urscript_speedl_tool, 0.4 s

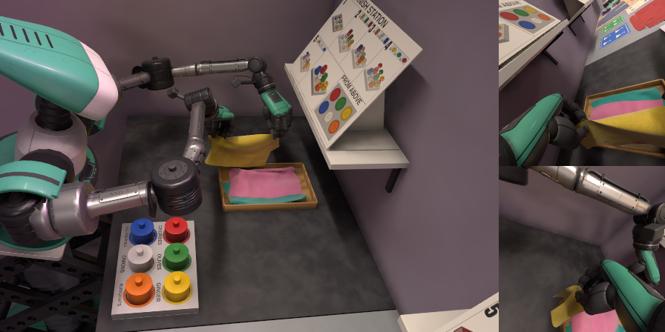R -38 753 1055, 3 100 6, 47 -6 88, 0, tips 16 43 122, 21 58 125, 4 57 124, -12 54 122, -28 55 109. L 152 751 1081, 10 99 -10, -62 14 78, 0, tips 16 -42 122, 22 -57 126, 5 -57 124, -13 -51 122, -28 -53 109. Base. Camera 1694, 6 64 77, 100 -10 0

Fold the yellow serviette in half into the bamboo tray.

speedl(in_tool([0.000, 0.000, 0.000, 0.00, 0.00, 0.00]), a=5) # right
rq_move(254) # right
set_thumb([0.000, 0.000, 0.000]) # right
set_index([0.000, 0.000, 0.000]) # right
set_middle([0.000, 0.000, 0.000]) # right
set_ring([0.000, 0.000, 0.000]) # right
set_little([0.000, 0.000, 0.000]) # right
speedl(in_tool([0.000, 0.000, 0.000, 0.00, 0.00, 0.00]), a=5) # left
rq_move(255) # left
set_thumb([0.000, 0.000, 0.000]) # left
set_index([0.000, 0.000, 0.000]) # left
set_middle([0.000, 0.000, 0.000]) # left
set_ring([0.000, 0.000, 0.000]) # left
set_little([0.000, 0.000, 0.000]) # left
set_base([0.014, 0.001, 0.000])
